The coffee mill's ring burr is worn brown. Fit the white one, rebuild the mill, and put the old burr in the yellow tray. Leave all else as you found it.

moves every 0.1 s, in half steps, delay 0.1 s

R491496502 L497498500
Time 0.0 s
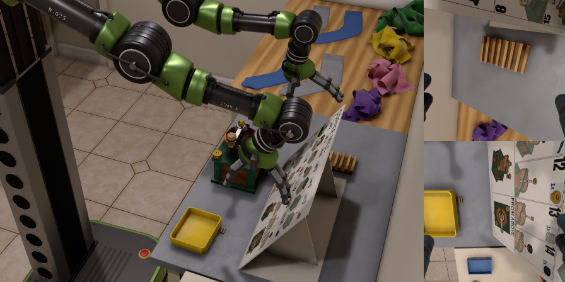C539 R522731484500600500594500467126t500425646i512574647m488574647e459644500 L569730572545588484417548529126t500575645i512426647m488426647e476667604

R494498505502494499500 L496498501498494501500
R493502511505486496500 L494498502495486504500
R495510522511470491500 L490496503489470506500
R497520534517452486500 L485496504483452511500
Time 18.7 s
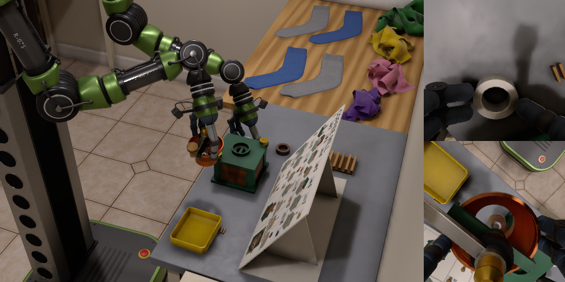C539 R492731529500600500463500593086t500448645i512551647m488551647e402689526 L521776584500600500555500416037t500528630i512473630m488473631e433690620

Lt500499500i500502500m500506500
Lt500498499m500502499
Lt500496498i500503499m500503498
Li500502499
Lt500495498i500503499m500504498
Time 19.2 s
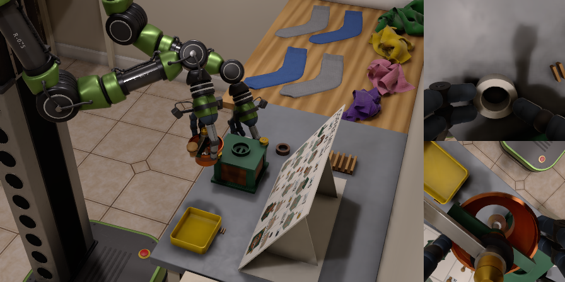C539 R491731529500600500463500593086t500448645i512551647m488551647e402689526 L521776584500600500555500416032t500525629i512475631m488477631e433690620

Li500504499
Lt500496499m500505498
hold
Lt500495498i500505498
Lt500494498m500506498
L497496500i500506498
L497490500
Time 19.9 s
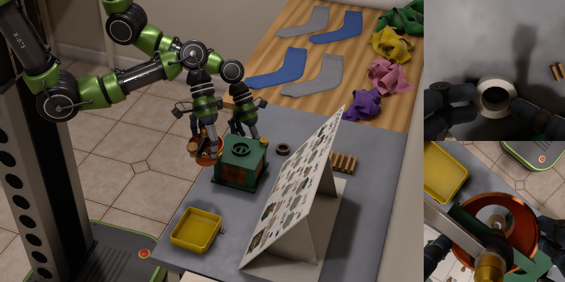C539 R492731529500600500463500593086t500448645i512551647m488551647e402689526 L521776584500600500555500416030t500523628i512475631m488477631e433690620

L501470502t500492497i500507498m500507497
L505440503500504500500t500493497i500505498m500506497
L509408498500510500500
L508380488498518501500
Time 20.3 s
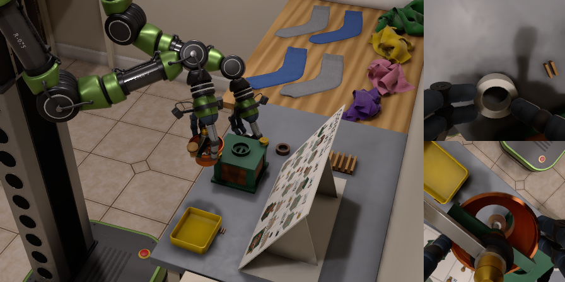C539 R492731529500600500463500593086t500448645i512551647m488551647e402689526 L522771585500600500554500416030t500524629i512476631m488477631e432690621

L503368466500528500500
L496368439500536500500t500492497i500506498
L485388409501544502500t500491496m500507497
L473418382501548502500t500490495i500507497
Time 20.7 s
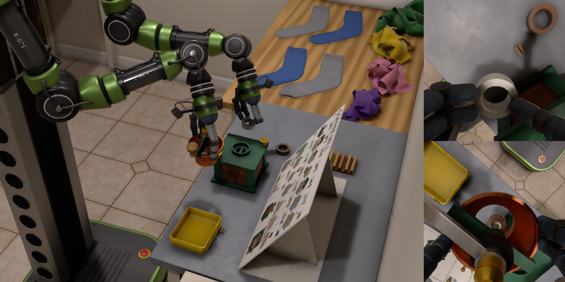C539 R491731529500600500463500593086t500448645i512551647m488551647e402689526 L523751579501600500541500409030t500524629i512476631m488478631e432690620

L465454370501550502500m500508497
L461490368500548500500
L465514389498538501500
L474528418498528501500
